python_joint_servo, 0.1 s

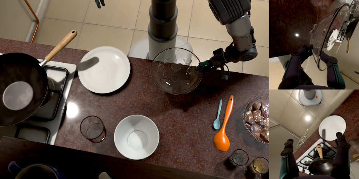R joints 141 -10 47 76 -23 -71 -38, 323 41 262, 0 0 -100, 0 100 0, 83, tips 0 -50 96, 8 49 97, -8 49 97. L joints 143 54 -71 114 75 -71 1, 147 400 92, 65 -35 -67, 59 -31 74, 0, tips 0 4 95, 8 -5 96, -8 -5 96. Torso joints 414. Camera 531 677 1034, -16 -34 -93, -83 56 -6
right.servo_j([2.456, -0.180, 0.819, 1.322, -0.400, -1.235, -0.668])
right.gripper.move(0.083)
right.move_thumb(0.000, -0.050, 0.096)
right.move_index(0.008, 0.049, 0.097)
right.move_middle(-0.008, 0.049, 0.097)
left.servo_j([2.488, 0.934, -1.242, 1.981, 1.302, -1.234, 0.018])
left.gripper.move(0.000)
left.move_thumb(0.000, 0.004, 0.095)
left.move_index(0.008, -0.005, 0.096)
left.move_middle(-0.008, -0.005, 0.096)
torso.move(0.414)

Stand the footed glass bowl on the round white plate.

right.servo_j([2.457, -0.179, 0.819, 1.324, -0.400, -1.233, -0.668])
left.servo_j([2.491, 0.938, -1.246, 1.979, 1.299, -1.245, 0.017])
left.move_thumb(0.000, -0.026, 0.064)
left.move_index(0.008, 0.022, 0.075)
left.move_middle(-0.008, 0.023, 0.075)
